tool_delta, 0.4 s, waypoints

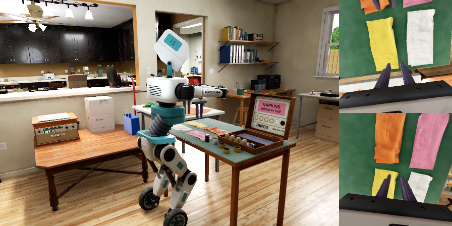R 256 470 1981, 0 100 -1, -85 0 -52, 34. L 157 470 2144, 0 100 0, -85 0 -52, 34. Base. Camera 578, 0 21 98, 100 2 0

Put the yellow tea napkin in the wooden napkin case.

R479505556501498501500 L480506556500500502500
